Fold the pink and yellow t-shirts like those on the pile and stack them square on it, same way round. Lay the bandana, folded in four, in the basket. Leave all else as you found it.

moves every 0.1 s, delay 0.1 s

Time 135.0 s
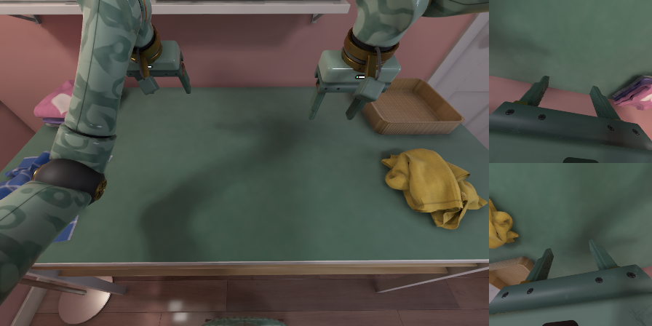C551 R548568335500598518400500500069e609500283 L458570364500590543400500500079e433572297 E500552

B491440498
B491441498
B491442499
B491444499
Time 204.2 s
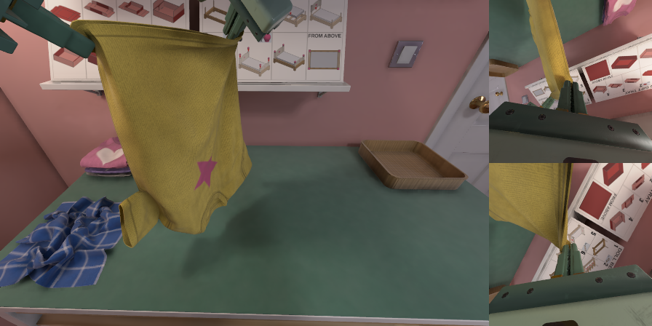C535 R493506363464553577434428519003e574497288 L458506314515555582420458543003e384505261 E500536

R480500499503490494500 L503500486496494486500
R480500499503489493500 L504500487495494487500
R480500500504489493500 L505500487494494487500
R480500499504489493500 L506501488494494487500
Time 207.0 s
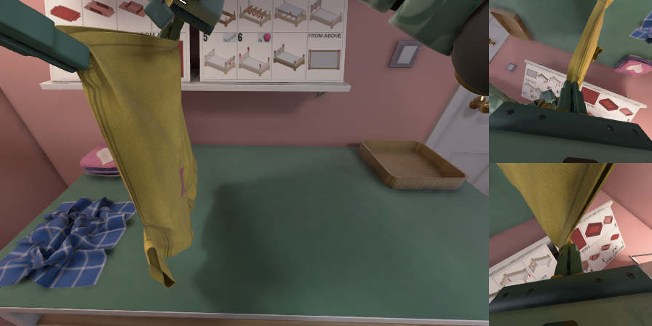C535 R466507361447556564417452472002e554500291 L466507301528561574404520519003e384500255 E500536

hold
hold
hold
hold
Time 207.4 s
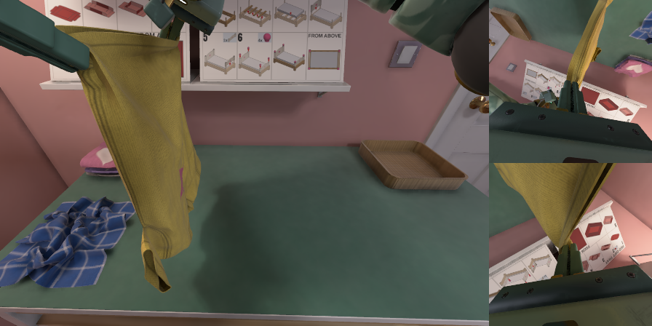C535 R466507361447556564417452472002e554500291 L466507301528561574404520519003e384500255 E500536

hold
hold
hold
hold
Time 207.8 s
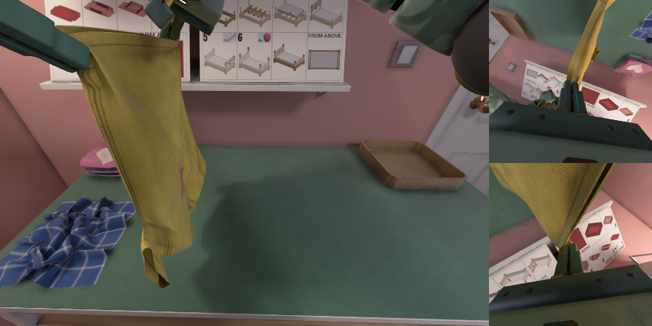C535 R466507361447556564417452472002e554500291 L466507301528561574404520519003e384500255 E500536

hold
hold
hold
hold
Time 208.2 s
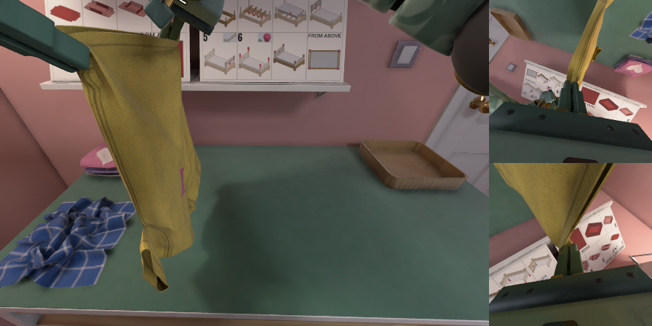C535 R466507361447556564417452472002e554500291 L466507301528561574404520519003e384500255 E500536

hold
hold
hold
hold
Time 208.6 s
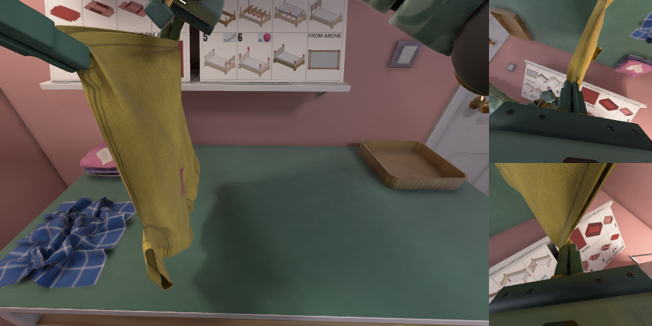C535 R466507361447556564417452472002e554500291 L466507301528561574404520519003e384500255 E500536

hold
hold
hold
hold
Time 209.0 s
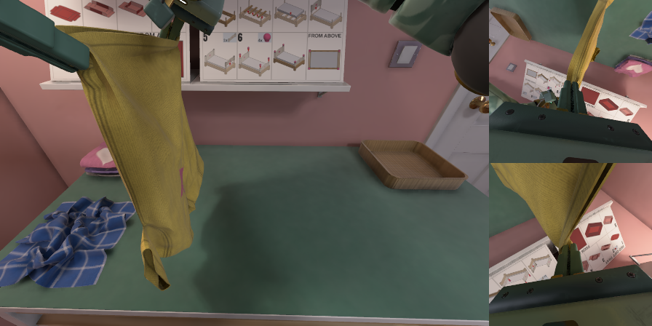C535 R466507361447556564417452472002e554500291 L466507301528561574404520519003e384500255 E500536

hold
hold
hold
hold
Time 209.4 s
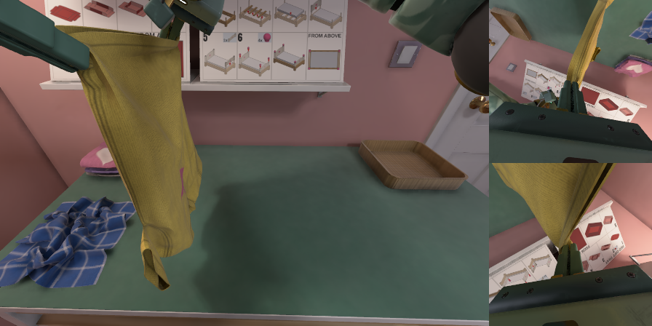C535 R466507361447556564417452472002e554500291 L466507301528561574404520519003e384500255 E500536

R504503501500500499500 L504503500499500500500
R509508502499501497500 L509508502498500500500
R514513504498501497500 L514513504497500500500
R517516505497500496500 L517516504497500500500
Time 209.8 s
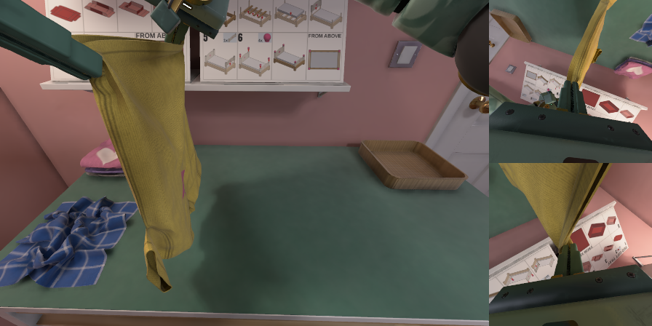C535 R470510362449559563415454474002e557500292 L469510302527564572404521518003e386499258 E500536

R519519505497500496500 L519518504497500500500
R519519505498501497500 L519518504497501500500
R519518505498501496500 L519518504497501499500
R519518505497501496500 L519518505497501499500
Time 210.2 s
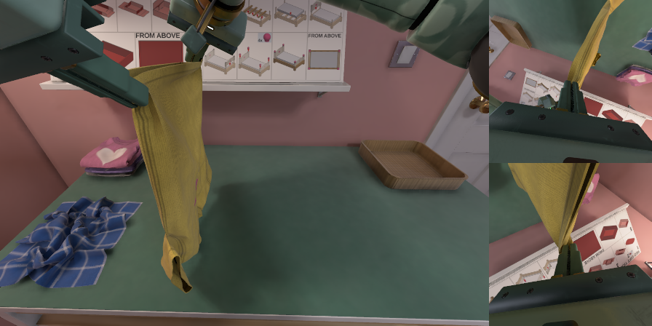C535 R478518364453563561412458476002e562503293 L477518304528567569404521518003e391497264 E500536

R519518505497501496500 L519519505497501499500
R519519506498501495500 L519518505497501499500
R519518506498501496500 L518518505497501498500
R518517505498501496500 L518518506497501498500
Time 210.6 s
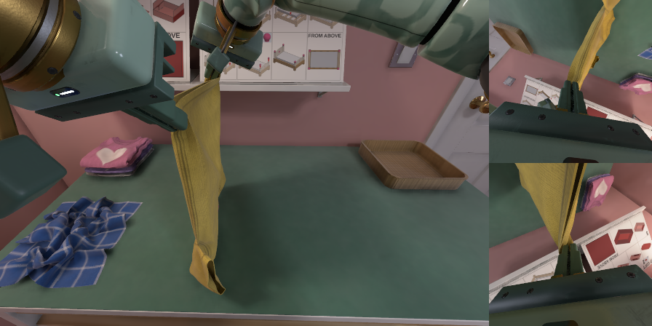C535 R486527367458568559410462479002e567505294 L485527307530570565405524518003e397497270 E500536

R519518506498501496500 L519518506497501499500
R519518506498501496500 L519517505497501499500
R519518505498501496500 L519517504497501499500
R518518504498501496500 L519518504498501499500
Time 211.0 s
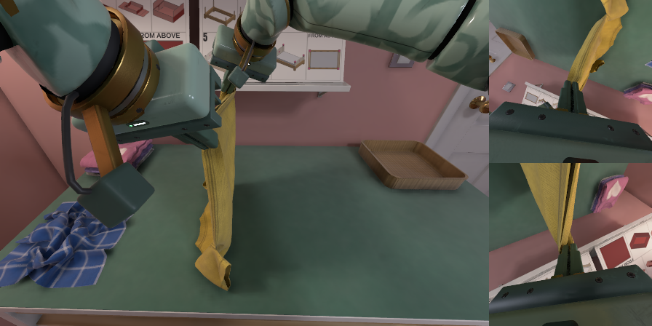C535 R494535370462572558407467481002e572508295 L494535309531572561405526518003e404498277 E500536

R519518504498502497500 L518518504498501499500
R519518503498502497500 L519518503498501499500
R519518502498501496500 L519518502497501498500
R519519501498501496500 L519518501497501498500
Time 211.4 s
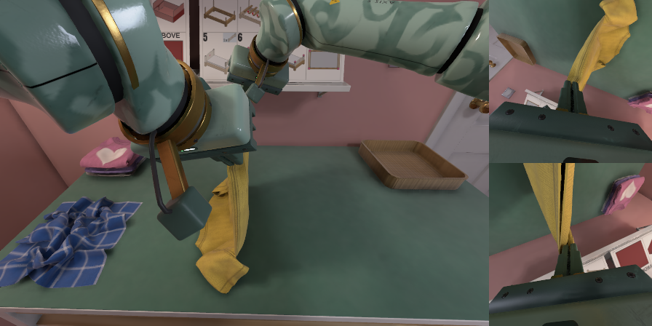C535 R502543371467576556406471484002e577510296 L502543311533574558406528518003e411501284 E500536

R519519501498501497500 L519519501496501499500
R519519501498501497500 L519519501496501499500
R520519501498501496500 L519519500496501499500
R519518500498501496500 L519519499496500498500
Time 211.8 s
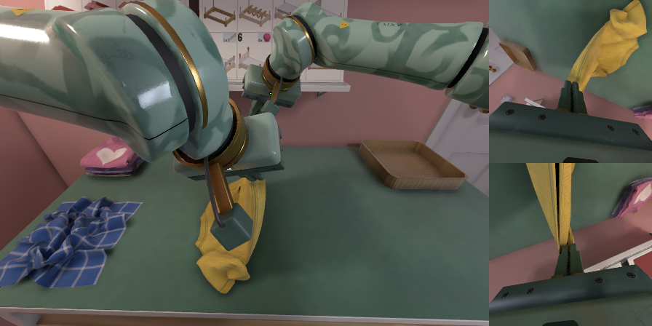C535 R510552372472579554404475486002e582513296 L510552312535577553406530517003e419504289 E500536

R519518500498501497500 L519518500497500498500
R519519500498501497500 L519518500497501499500e516515513
R519519500497501497500 L519519500496501499500e516515512
R519519500498501497500 L519519500496501498500e516514510
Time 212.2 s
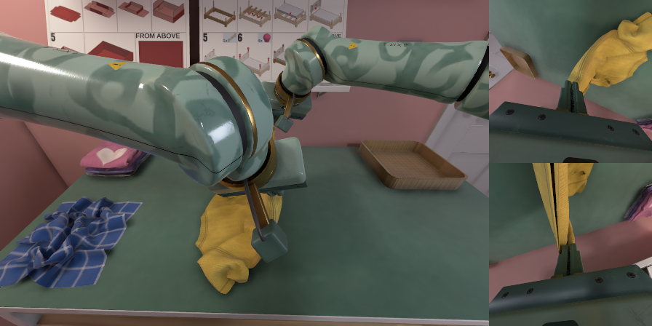C535 R519560372476582552403479488002e586516296 L519560312536579549407532516003e427510295 E500536

R519519500498501497500 L518519499496500498500e516514509
R519519500498501497500 L518519499497500499500
R519519500498501497500 L519519500497501499500
R519518500498501497500 L519518500496501499500
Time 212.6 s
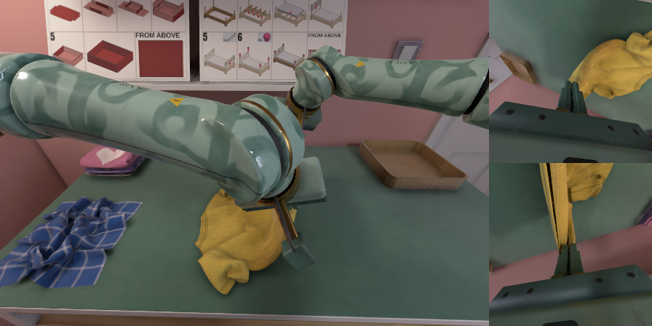C535 R528569372481585550402483491002e591519295 L528569312538582543408535515003e434515298 E500536

R518519499498501497500 L518519499496500499500
R518520499498501496500 L518519499497500498500
R518520500498501497500 L518519499497501498500
R518519500498501498500 L517519500497501499500
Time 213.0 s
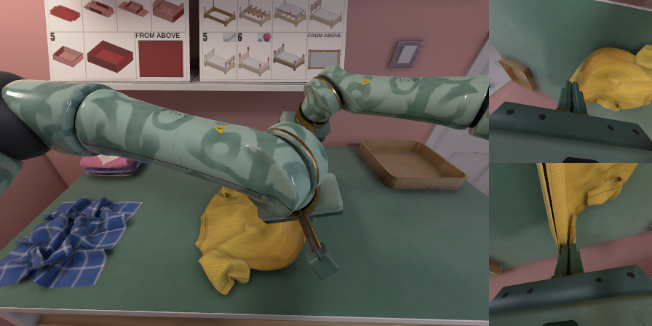C535 R536578372485587547401487492002e594522295 L536578312539583539408537513003e442522300 E500536

R518519500498501498500 L518520499497500500500
R518519499498501498500 L518520499497500500500
R518519499499501498500 L517519499497501499500
R518520500499501498500 L517519499497501499500
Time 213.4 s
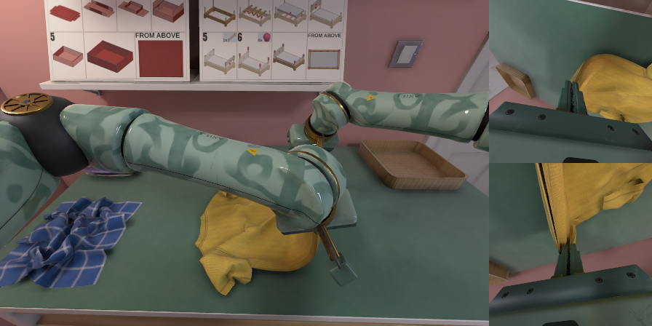C535 R543586372488588545401489494002e597526294 L542586312540585535408538512003e449528302 E500536

R518520500498501498500 L518520500
R518519499498501498500 L517520500498500500500
R517520499498501498500 L517520499497500500500
R517520499498501498500 L517519499497500499500
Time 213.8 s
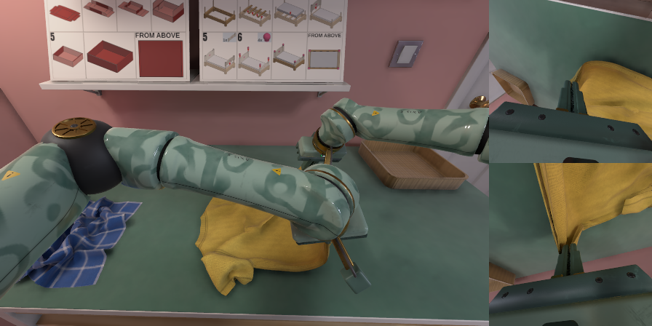C535 R550595372491590543400492495002e600530294 L550595312539586531408538511003e457535302 E500536

R517520500498501498500 L517520499497500499500
R518520500498501498500 L517520499497501499500
R517519499498501498500 L517520499498501500500
R517520499498501498500 L517520499498500500500
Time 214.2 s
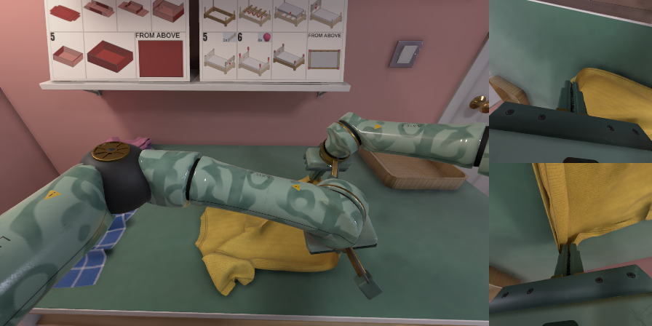C535 R558604372494591540400494497002e602534293 L558604312540587527408539510003e464543300 E500536

R517520499499501498500 L517520499498500499500
R516520499499501498500 L516519500497500499500
R514515500499501498500 L513515500
R510511500 L509511499499500500500
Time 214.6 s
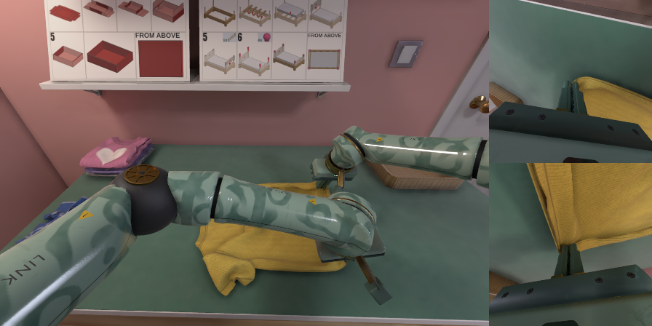C535 R565612372497592538400497498002e603538293 L564612312540588524409540509003e471550297 E500536

R505505499 L504506499
R501501499
R499499499499500500500
hold
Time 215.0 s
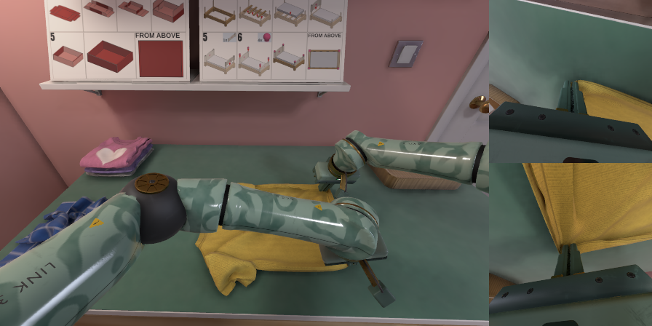C535 R566614372497593538400497498002e603539293 L566614312540588524408539509003e472551297 E500536

hold
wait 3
R499499500
hold
hold
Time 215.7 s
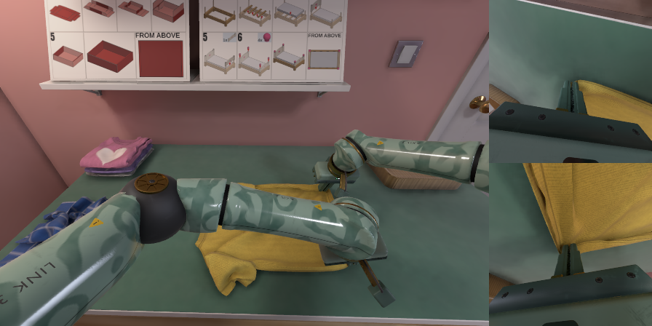C535 R566613372497593537400497498002e603539293 L566614312540588524408539509003e472551297 E500536

hold
L500501498
L501502496
L501503495
L501503496
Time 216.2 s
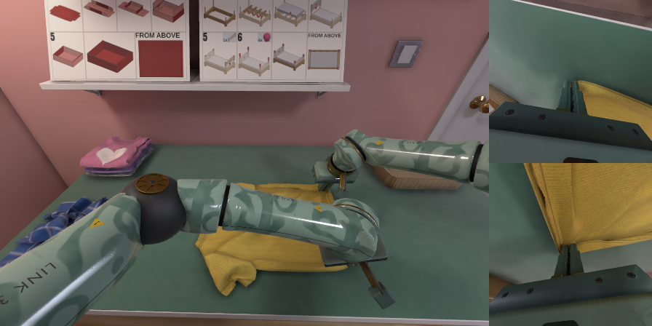C535 R566613372497593537400497498002e603539293 L566614311540588524408539509003e472551297 E500536

L501502498
hold
hold
L500499499500500500523
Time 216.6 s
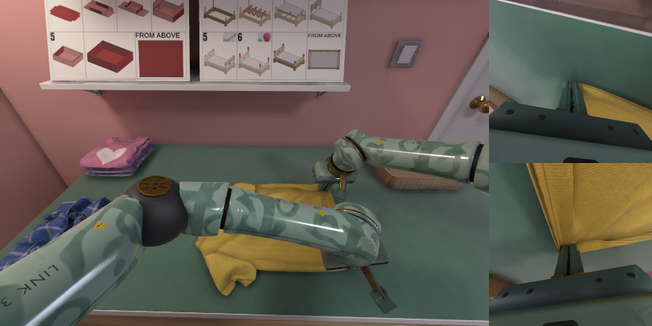C535 R566613372497593537400497498002e603539293 L566615311540588524408539509003e473552296 E500536

hold
hold
hold
hold
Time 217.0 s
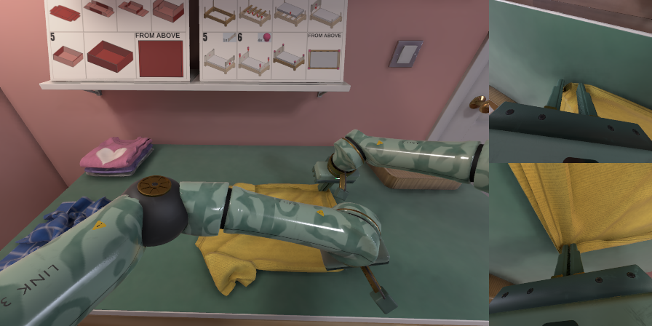C535 R566613372497593537400497498002e603539293 L566615311540588524408539509026e473552296 E500536

hold
hold
L499492498500500500503
L498483497500500500505
L495475497500501500500
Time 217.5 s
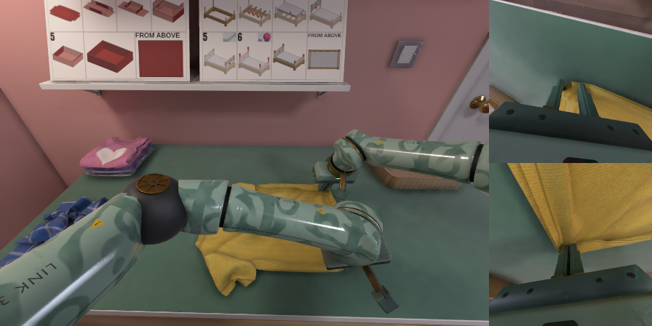C535 R566613372497593537400497498002e603539293 L566612310540588524409540509031e472550297 E500536

L492471498500502501500
L491477499500506504500
L490485499499510507500
L487489500499512508500
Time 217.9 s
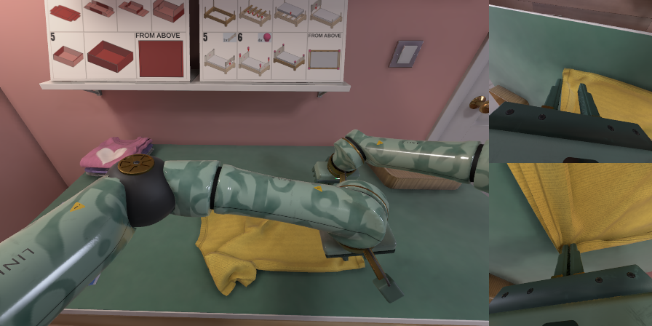C535 R566613372497593537400497498002e603539293 L562602309538591520408535516031e469543299 E500536

L483489501499513509503
L479488501499513509500
L476488501500512509500
L473488502500512508500
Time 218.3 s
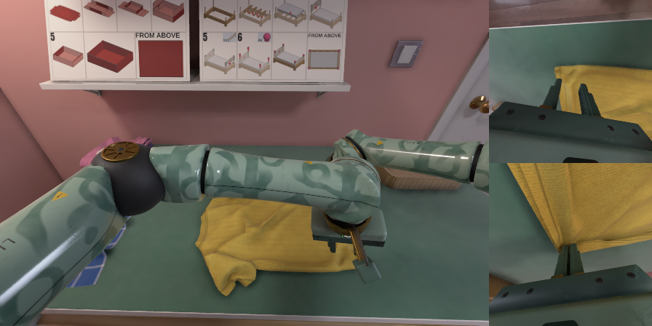C535 R566613372497593537400497498002e603539293 L553598310529595513409523534034e465539300 E500536

L471488502499513508500
L469489502499513509500
L468490502499512509500
L467492502499512509500
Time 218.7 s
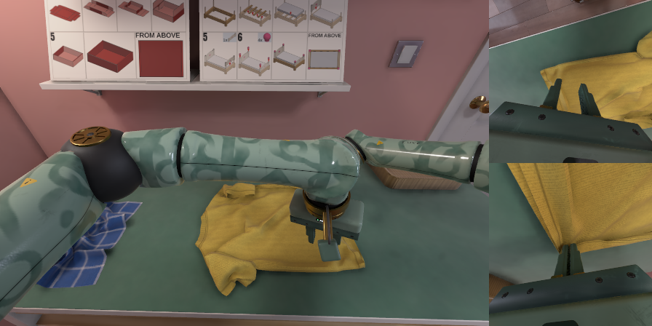C535 R566613372497593537400497498002e603539293 L540593311520598507415513550034e457535301 E500536

L467493502499512509503
L468495501500513508500
L469497500500513507500
L471498499500514506500
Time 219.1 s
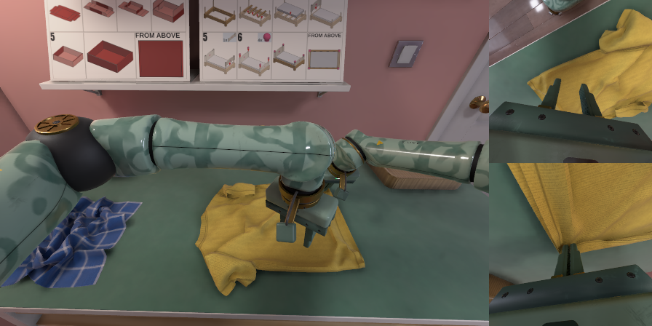C535 R566613372497593537400497498002e603539293 L525591312509600504427504568037e449532302 E500536

L472498500500514504500
L471499500500515502500
L470499500499515502500
L470499499499514502500
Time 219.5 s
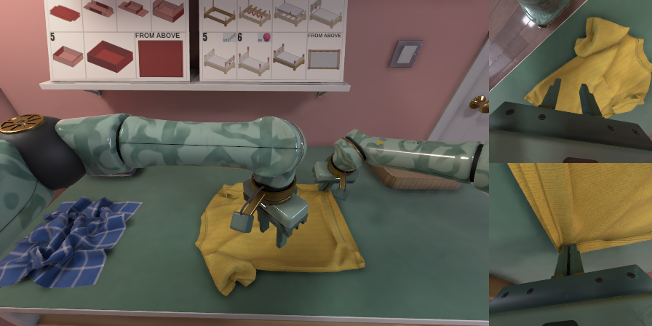C535 R566613372497593537400497498002e603539293 L514590312507600503441502581037e438533303 E500536

L469499499500515502500
L468499500500515502500
L467499500500515502503
L467499499500515503500
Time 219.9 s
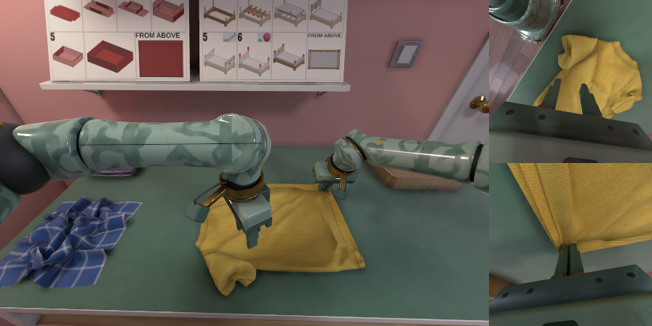C535 R566613372497593537400497498002e603539293 L501590312505600501461501592040e426535301 E500536

L466500499500514503500
L465500500500514502500
L464499500499515502500
L463499499499515502500
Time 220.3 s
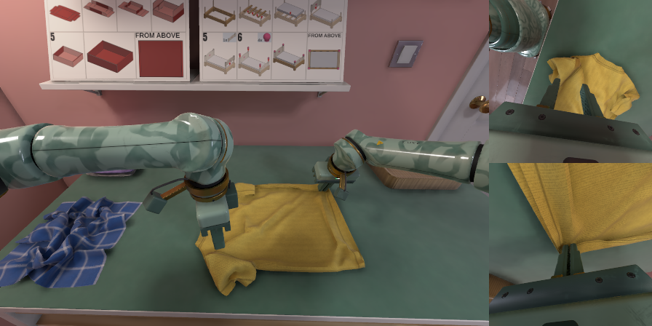C535 R566613372497593537400497498002e603539293 L484589312503600500485500599040e413537297 E500536

L464500500500514502500
L470500500500512502500e478507489
L479499499500508502500e485506492
L489499499500504501500e492503495
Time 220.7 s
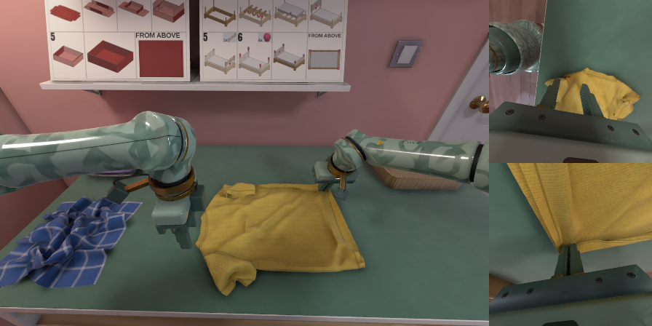C535 R566613372497593537400497498002e603539293 L473590312501600500500500600040e403539292 E500536

L496500500
hold
hold
hold
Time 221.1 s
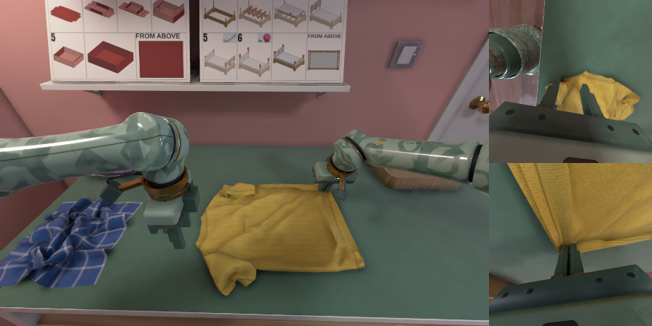C535 R566614372497593537400497498002e603539293 L472590312501600500501500600040e402540292 E500536

hold
E500505
E500524
E500548
E500563
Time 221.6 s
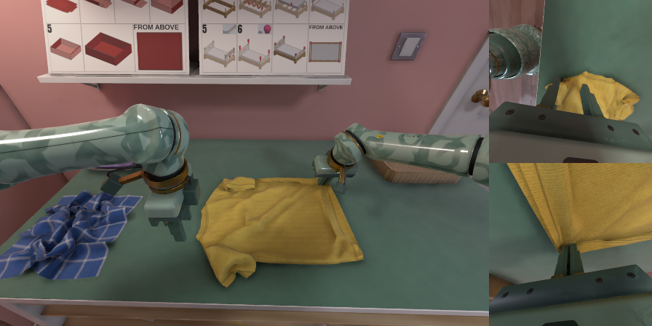C542 R566611374497593537400497498002e603536294 L472588314501600500501500600040e402538293 E500542

E500557
hold
hold
hold
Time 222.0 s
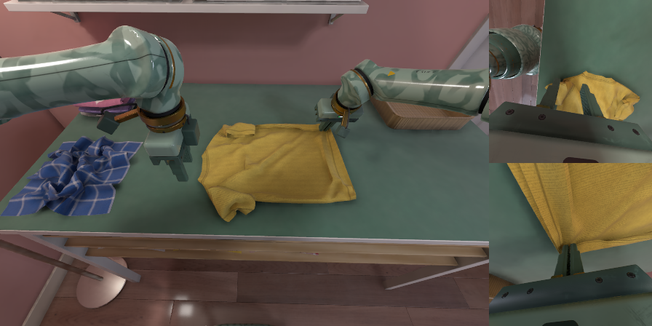C551 R566608376497593537400497498002e603533296 L472584316501600500501500600040e402534295 E500551

hold
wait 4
R499499498 B501499500
R497499497 B502498500
R497500496 B503497500
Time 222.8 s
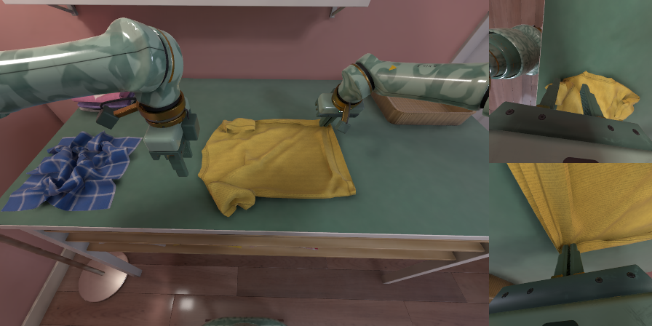C551 R566608375497593537400497498002e603533296 L472584316501600500501500600040e402534296 E500552

R495500495 B505495500
R494499494 B506494500
R493499494 B507493500
R491499492 B508492499
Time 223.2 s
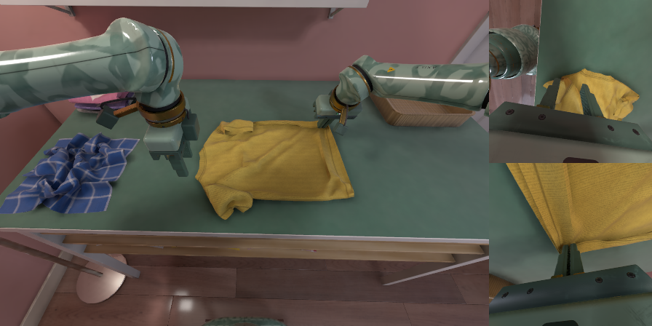C551 R563608373497593537400497498002e604532296 L472584316501600500501500600040e402534296 E500552

R490499491 B509491499
R490500490 B509490500
R489500490 B510489500
R489500489 B511489499
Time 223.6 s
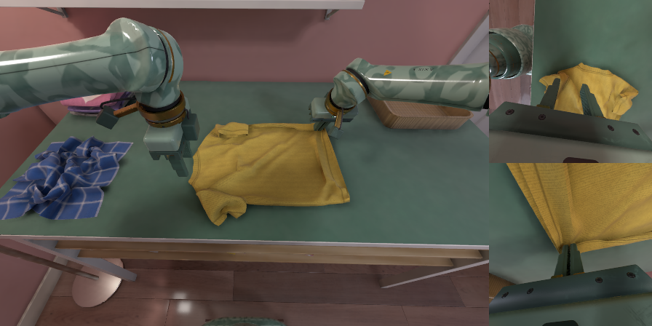C551 R558608369497593537400497498002e603531296 L472584316501600500501500600040e402534296 E500552

R488500489 B511489499
R488499488 B511488499
R488499488 B511488500
R488499489 B511488500
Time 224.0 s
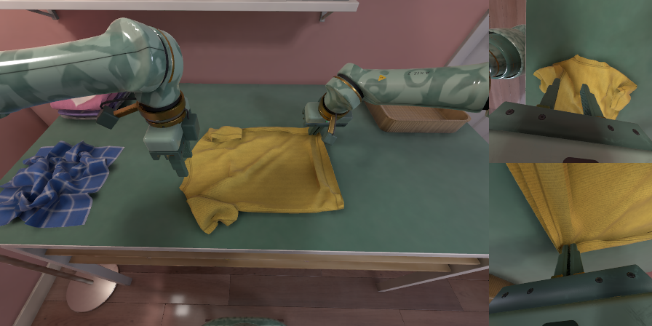C551 R554608365497593537400497498002e604530297 L472584316501600500501500600040e403534296 E500552

R487499489 B511488499
R488499489500499500500 B511489499
R490500489 B511490499
R489500490 B510490500
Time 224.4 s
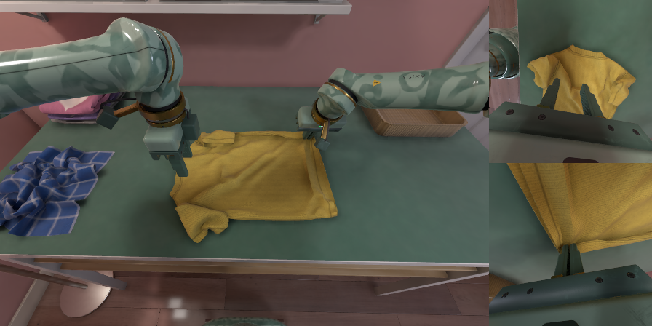C551 R548608360496593537400497497002e602530296 L472584316501600500501500600040e402534295 E500552

R490500490 B509490500
R491499491 B509491499
R492499492 B508492499
R492499494 B507493500
